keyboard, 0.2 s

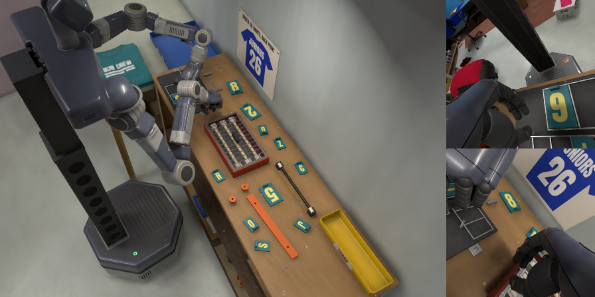R -55 1146 1060, 1 100 -1, 67 0 74, 17, tips 15 31 124, 23 63 125, 6 63 126, -10 40 66, -21 39 59. L -142 1146 1200, 8 99 8, 64 -11 76, 16, tips 15 -31 125, 24 -62 125, 7 -62 125, -10 -40 66, -22 -39 60. Base. Camera 1243, 0 80 60, 100 0 0

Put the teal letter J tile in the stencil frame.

R> s1 x1 B -12 -51 -4.2
